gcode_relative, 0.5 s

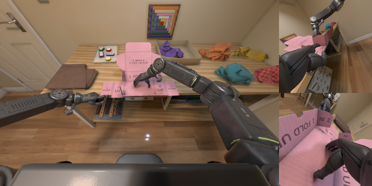R 562 -18 813, 1 2 -100, 6 100 2, 81, tips 14 -7 103, 18 89 104, 4 89 105, -10 90 103, -24 88 86. L 423 235 799, 4 -38 -92, -48 80 -35, 0, tips 27 -66 79, 22 -120 81, 5 -34 54, -8 -32 50, -19 -32 46. Base. Head 0 52. Camera 126 1 1293, 62 0 -79, 0 -100 0

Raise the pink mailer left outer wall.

T1 M100 (middle) -0.9 0.1 0.2
T2 G91 G1 X-23.0 Y-12.0 Z-24.8 A-4.6 B2.3 C9.0 S0.0
